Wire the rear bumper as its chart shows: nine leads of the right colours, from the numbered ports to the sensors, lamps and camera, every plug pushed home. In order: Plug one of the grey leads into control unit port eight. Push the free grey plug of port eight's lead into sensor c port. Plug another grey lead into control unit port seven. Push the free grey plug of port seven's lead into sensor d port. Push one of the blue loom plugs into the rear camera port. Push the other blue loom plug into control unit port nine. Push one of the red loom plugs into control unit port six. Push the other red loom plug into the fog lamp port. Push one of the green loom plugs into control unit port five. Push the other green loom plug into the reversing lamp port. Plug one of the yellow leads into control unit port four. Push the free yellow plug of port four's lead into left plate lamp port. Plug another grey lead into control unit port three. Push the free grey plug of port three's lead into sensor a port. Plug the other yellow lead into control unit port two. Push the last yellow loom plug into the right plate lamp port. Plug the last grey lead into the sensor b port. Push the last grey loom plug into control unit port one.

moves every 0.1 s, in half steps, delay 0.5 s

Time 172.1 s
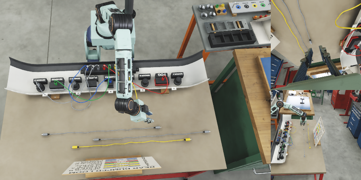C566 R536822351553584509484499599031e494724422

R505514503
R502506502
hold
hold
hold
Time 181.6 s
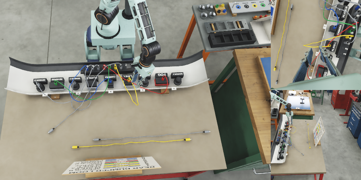C566 R514806394488599491434499575030e494694470

R421502469516438497500
R419502471516438499500
R417504469515438501500e491528443
R417504469515438503500
R415504472515438505500
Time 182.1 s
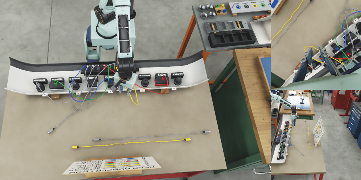C566 R496804381501600505404500529030e490698455

R417504471513438506500
R415502470512438508500
R418502467512438510500
R416502467511438512500
R416502467509438513500
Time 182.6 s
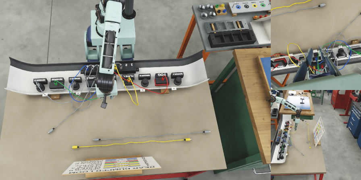C566 R474804373495598518404500471030e486706440

R419504469509440513500
R419506469507438515500
R423510468505438515500
R421512471503438516500
R423518470501438518500
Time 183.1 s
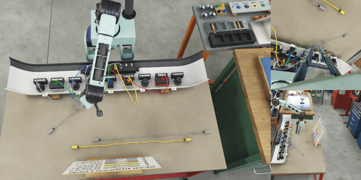C566 R453805365477595522432500427030e482711432

R427522471500438518500
R434532474496440519500
R436542476494440520500
R445556478492440520500
R450572483490442520500e529518482
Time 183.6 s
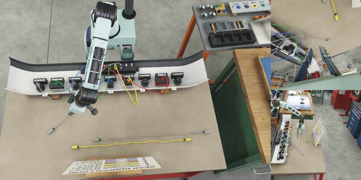C566 R429808356454589506488501401030e477712431

R463578487489448516500e560544462
R470580492490454512500e598584438
R476572490491468508500e601608432
R481564485493482505500
R485552487497492505500
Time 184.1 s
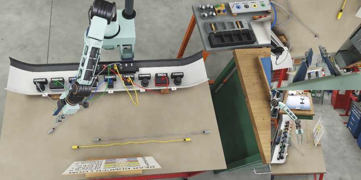C566 R410820349444578473544500410030e477712430

R490536492
R493518497
R498506500
hold
hold
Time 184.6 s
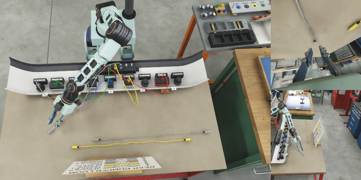C566 R403838346449571452569500427030e494732417

hold
R500502498
R497504496500500498494
R497508494
R495510493500502500492
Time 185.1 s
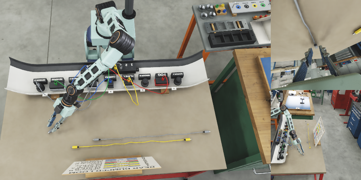C566 R402843344449570451569500428030e496739413

R497514494500502500500
R497514494
R497512496
R498508498
hold
hold
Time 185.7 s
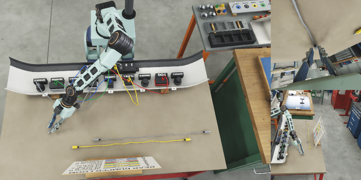C566 R401845343449571451569500428022e494740413

R500500500500500500478
hold
hold
hold
hold
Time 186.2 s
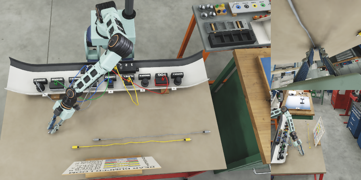C566 R400847342449571451569500427022e494743411

hold
hold
hold
hold
Re508508498
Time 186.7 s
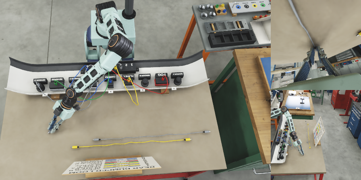C566 R400847342449571451569500427014e494743411

Re516516497
R502494502
R505486503
R507468507
R512448512
R513438514502504498500
R509440513505508495500
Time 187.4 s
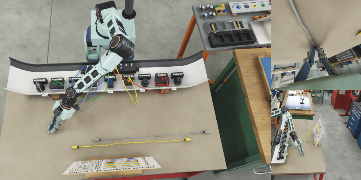C566 R400847342449571451569500427014e496744411

R503446506507510493500
R502440500505512493500
R506432499504516491500
R514430499508524486500
R521434502511528482500
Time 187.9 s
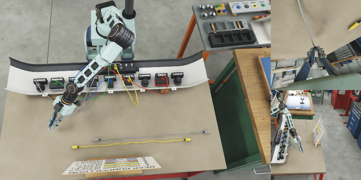C566 R403836345449572453567500426014e495733417

R541448500512534477500
R573468498513542473500
R601488497514548467500
R615500496511550463500
R618506498507552464500
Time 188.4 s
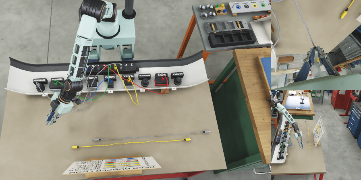C566 R405818346448579466554499416014e465710433

R616508498503552465500
R617508496501552463500
R615506496497552462500
R620504499493552463500
R625504504489552463500
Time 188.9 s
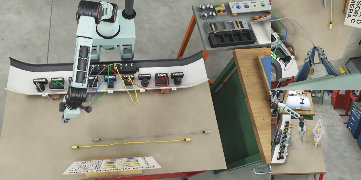C566 R428810346465594494515499401014e462712431

R627502512485550466500
R626500520482550469500
R628500530480548471500
R626500539481546473500
R619498546481540477500
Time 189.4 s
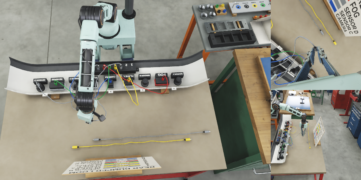C566 R460811345498600500466499406014e464715428

R616498553482536481500
R613498559483532485500
R613500566483530487500
R600498566484526491500
R578498556488520492500
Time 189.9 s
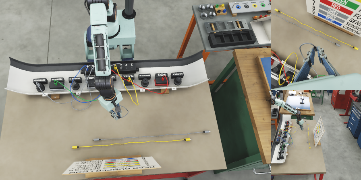C566 R498811355521595475425499433014e472701446

R567498550493514493500e530492541
R560500547493512495500e532496537
R556500546493512497500e538496539
R554500547493512497500e538498539
R554500547493510497500e536500540
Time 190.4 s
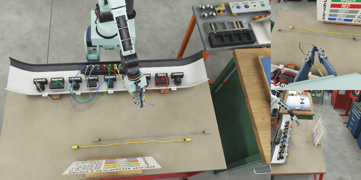C566 R524811370522587456411499454014e482694460

R554498549493510497500e537500542
R560500558493512497500e535502542
R567500564493512497500e532504539
R575498569491514498500e534506536
R585500579489516496500e542510537
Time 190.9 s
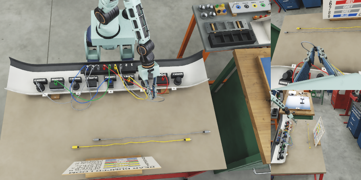C566 R539811383519583448406500465014e492693472

R592500588487518496500e549516533
R595502592487518496500e554520526
R590508584489516496500
R580522576491514498500
R560538560494510499500
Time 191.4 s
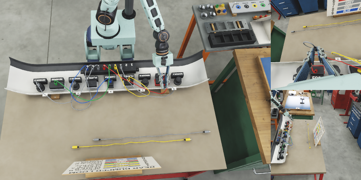C566 R556811399514579440403499476014e501694482

R530556529498506498500
R507556507
R500542500
R498524500
hold
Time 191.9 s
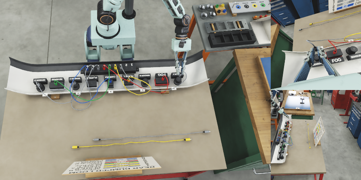C566 R580814422506571430400499491014e517700491

hold
hold
hold
hold
R500502498
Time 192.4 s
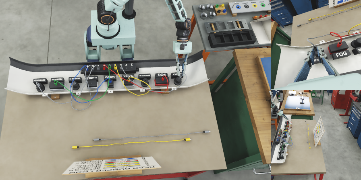C566 R582825424505571430400500493014e528707494

R500504498
R497506496
R495506497
R496508499
R498510500
R500510500
R500510500
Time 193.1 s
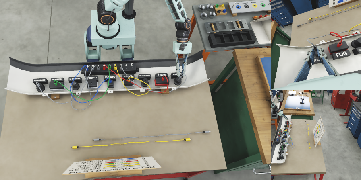C566 R582825423505571430400500493014e528708494

R500510500
R500510500
R500510500
R500512500
R500514500500500500500
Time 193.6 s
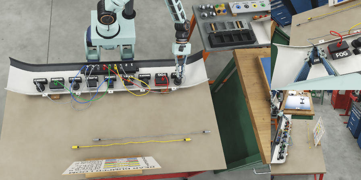C566 R581827423505571430400500493014e529709494

R500518500
R500520500
R500520500
R500520500
hold
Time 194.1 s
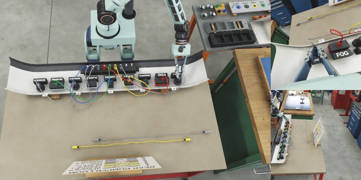C566 R581829423505570429400500493014e531710495

hold
hold
R500510498
R500502498
R500500498
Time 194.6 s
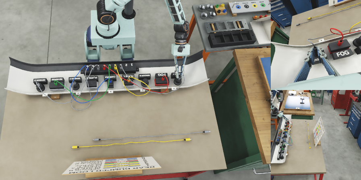C566 R581830423505569428400500493014e533711496

R500500500502500500510
R500500500500500500508
hold
hold
hold
hold
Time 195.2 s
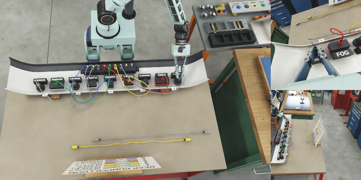C566 R581830423505570429400500493014e531710495

R501492506
R499482516
R498466531502500500500
R497450537504502499500
R499430515510512500500
R500418478519522502506
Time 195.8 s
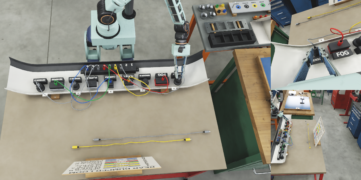C566 R581830423505570429400500493022e532710495

R500440427529528501500
R501468388534532497508
R503486369536536495500
R501492367535536493500
R500494376535536489500
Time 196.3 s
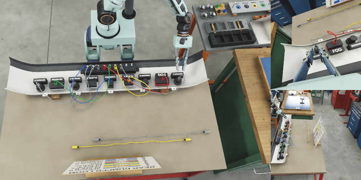C566 R581816429501574433400500498022e522703494

R501492382534536485500
R503494400528530486500
R501496422520524488500
R502496449512516489500
R500496469507510493500
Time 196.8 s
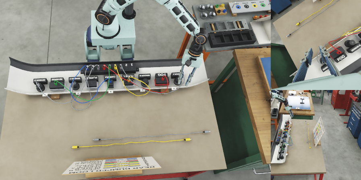C566 R581809399487592462405499530030e523707471

R501498485
hold
hold
hold
B501500500
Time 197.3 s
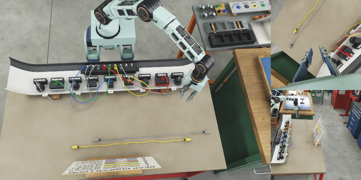C566 R582807377491599486414500551030e526721447

B510500500
B523500500
B532500500
B530500500
B516500500
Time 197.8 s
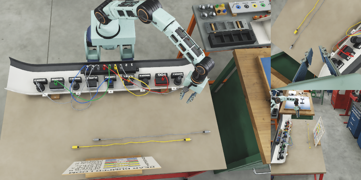C566 R582807376492599487415500552030e526722445

hold
hold
hold
hold
hold
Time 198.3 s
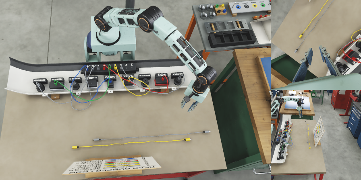C566 R583807363492599487415500552030e527722433

R499502496504504497500
R500508490507508495500
R498514480513514491500
R499520474518522486500
R498528460525532481500
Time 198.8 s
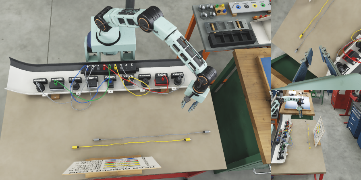C566 R583807364492599486415500552030e527722433

R499532451528538474500
R498538445528542468500
R497536444528544464500
R498538439525544461500
R500538439521544459500
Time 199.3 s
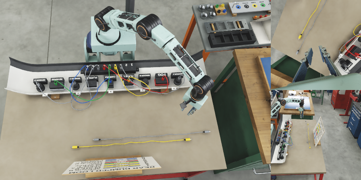C566 R583810359499600498423501564030e526727427

R500538439517544460500
R500542439514544459500
R501550445510542457500
R502558457505538462500
R510564478502524477500
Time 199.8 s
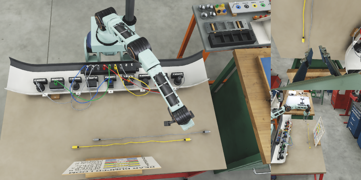C566 R583821342538591518458500591030e513745405

R518566497500510490500
R519552502
R511530502
R504514501
hold
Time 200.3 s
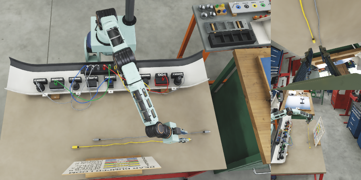C566 R583833330569572508489500599030e500750398

hold
hold
hold
R502502502500500500497
R506506501
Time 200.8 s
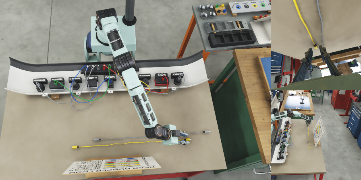C566 R586843330571571506491500600030e500757395

R511512502500500500493
R511518502500500500494
R508516500
R506510499
R502504500
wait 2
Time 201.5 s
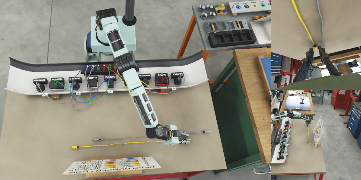C566 R588845330570571506491500600021e500758395

hold
R500500500500500500479
hold
hold
hold
hold
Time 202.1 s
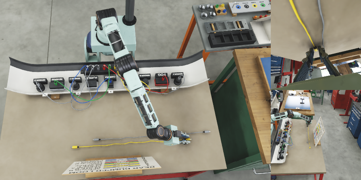C566 R589847330571571506491500600021e501760395

hold
hold
hold
R496490501
R492476500
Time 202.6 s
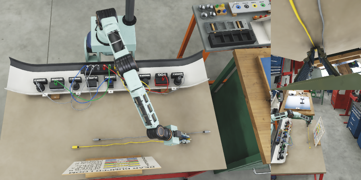C566 R589847330571571506491500600014e501760395

R485454497500500502500
R478436500501498506500
R468426514500498520500
R459424530496500533500
R442434558497500535500
R424450582498500531500
R414456592499500525500
